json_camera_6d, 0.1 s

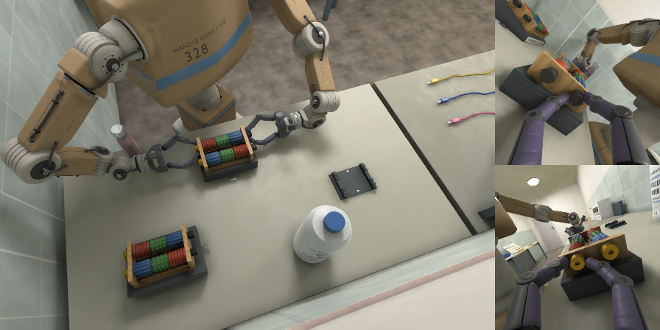R -176 -52 929, 95 -28 14, 29 96 -4, 27, tips 0 -23 146, 0 21 147. L 9 -107 956, -95 28 -14, -21 -91 -36, 17, tips 0 15 146, 0 -18 146. Base. Camera 882, 0 -45 -90
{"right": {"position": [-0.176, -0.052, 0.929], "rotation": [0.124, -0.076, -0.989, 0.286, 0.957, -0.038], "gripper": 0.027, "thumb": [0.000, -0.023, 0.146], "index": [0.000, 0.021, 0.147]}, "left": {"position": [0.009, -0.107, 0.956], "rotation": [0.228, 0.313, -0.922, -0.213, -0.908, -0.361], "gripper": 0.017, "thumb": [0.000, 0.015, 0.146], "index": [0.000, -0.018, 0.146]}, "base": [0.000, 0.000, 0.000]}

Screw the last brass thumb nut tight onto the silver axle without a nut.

{"right": {"position": [-0.176, -0.052, 0.929], "rotation": [-0.015, -0.504, -0.863, 0.309, 0.819, -0.484], "gripper": 0.034, "thumb": [0.000, -0.025, 0.146], "index": [0.000, 0.025, 0.147]}, "left": {"position": [0.009, -0.107, 0.956], "rotation": [0.228, 0.313, -0.922, -0.213, -0.908, -0.361], "gripper": 0.002, "thumb": [0.000, 0.001, 0.140], "index": [0.000, 0.004, 0.137]}, "base": [0.000, 0.000, 0.000]}
